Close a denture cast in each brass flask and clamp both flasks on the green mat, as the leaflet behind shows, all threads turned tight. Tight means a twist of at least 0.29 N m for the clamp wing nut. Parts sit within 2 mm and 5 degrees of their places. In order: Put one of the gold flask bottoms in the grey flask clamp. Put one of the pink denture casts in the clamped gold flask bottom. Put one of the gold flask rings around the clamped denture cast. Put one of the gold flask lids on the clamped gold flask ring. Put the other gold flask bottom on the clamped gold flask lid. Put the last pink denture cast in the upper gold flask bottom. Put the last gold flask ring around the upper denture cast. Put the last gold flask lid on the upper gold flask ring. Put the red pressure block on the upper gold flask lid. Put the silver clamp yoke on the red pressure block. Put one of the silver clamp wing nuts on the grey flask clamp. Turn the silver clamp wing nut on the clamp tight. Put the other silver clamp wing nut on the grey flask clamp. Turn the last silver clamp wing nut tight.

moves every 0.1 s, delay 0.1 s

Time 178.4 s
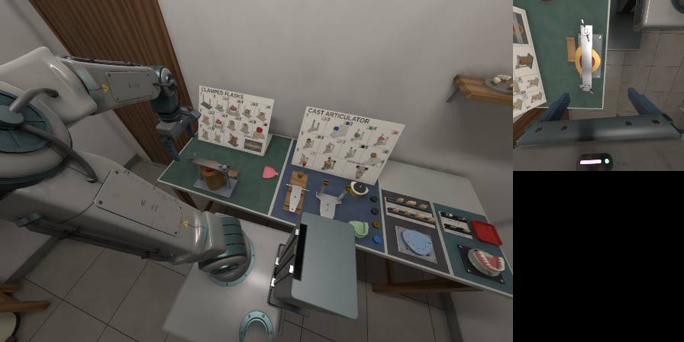C553 R434610362499600500479500402110e438523279 E426554

hold
hold
hold
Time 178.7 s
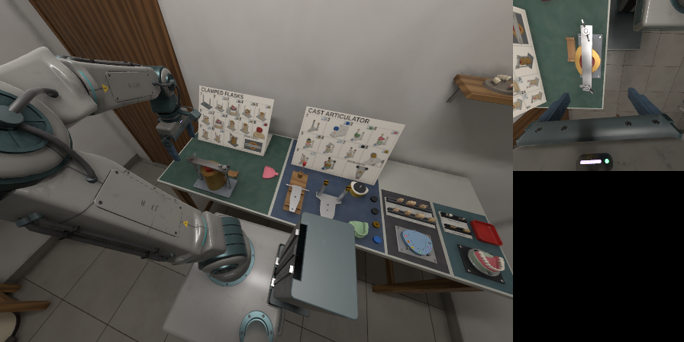C553 R434610362499600500479500402110e438523279 E426554

done
